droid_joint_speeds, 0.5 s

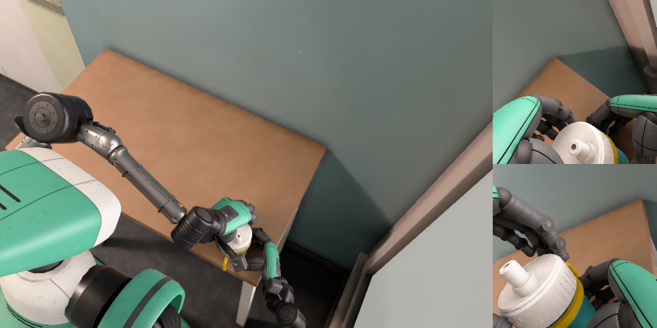R joints -48 45 55 134 131 -49 5, 361 -258 888, 1 93 -36, 100 -1 0, 57, tips 15 9 125, 21 81 126, 4 81 126, -12 79 122, -28 77 109. L joints 142 -16 -93 91 88 -78 96, 357 -254 955, 0 -1 -100, -97 25 0, 71, tips 15 -5 124, 21 -91 125, 4 -91 126, -13 -90 122, -28 -87 109. Torso joints 139. Base. Camera 39 -400 1856, 47 20 -86, 48 -88 5

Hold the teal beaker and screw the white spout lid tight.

[0.00, 0.00, 0.00, 0.00, 0.00, 0.00, 0.00, 0.56, 0.000, 0.000, 0.000, 0.000, 0.000, 0.000, 0.000, 0.000, 0.000, 0.000, 0.000, 0.000, 0.000, 0.000, 0.000, -0.20, 0.21, 0.06, 0.18, -0.18, 0.26, -0.56, 0.45, 0.005, -0.070, -0.012, -0.001, 0.045, -0.003, 0.000, 0.010, -0.003, 0.000, -0.001, 0.000, 0.000, -0.005, 0.000, -0.001, 0.000, 0.000, 0.000]
